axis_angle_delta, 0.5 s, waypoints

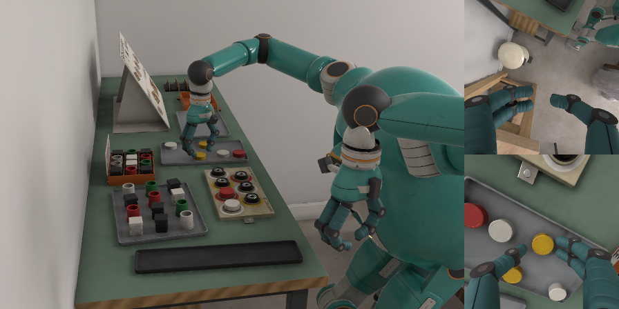R 469 -326 32, 1 1 -100, 89 46 1, 44, tips 0 -31 145, 12 30 146, -12 30 147. L 321 427 169, 0 0 -100, -93 -36 0, 22, tips 0 20 129, 12 -19 131, -12 -19 131. Base. Camera 665 1119 651, -18 -90 -40, -98 19 2

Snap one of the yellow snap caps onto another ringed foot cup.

right position: 0.0 0.0 -1.1; gripper: 1.4; thumb: 0.0 2.5 -0.7; index: 0.0 -1.9 -0.5; middle: 0.0 -2.0 -0.5
left position: 0.0 0.0 0.0; gripper: 2.3; thumb: 0.0 0.0 0.1; index: 0.0 0.0 0.0; middle: 0.0 0.0 0.0
base: 0.0 0.0 0.0
